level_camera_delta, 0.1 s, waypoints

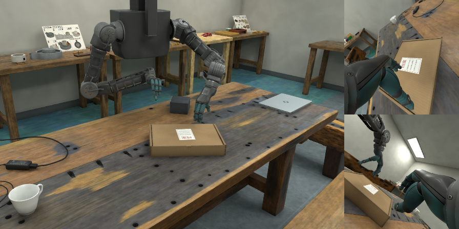R -65 538 1589, 9 67 -74, 22 -73 -64, 40, tips 14 19 124, 21 74 125, 3 75 125, -13 75 122. L 165 571 1421, 9 99 11, 59 -14 79, 96, tips 15 10 124, 21 -104 125, 4 -105 125, -13 -105 121. Base. Camera 711, 1 38 93, 100 -3 0

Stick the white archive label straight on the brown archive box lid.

R500501501499501500499t500500500i500500500m500500500r500500500 L560460560501501501499t500499500i500500499m500500500r500500500 B500500500
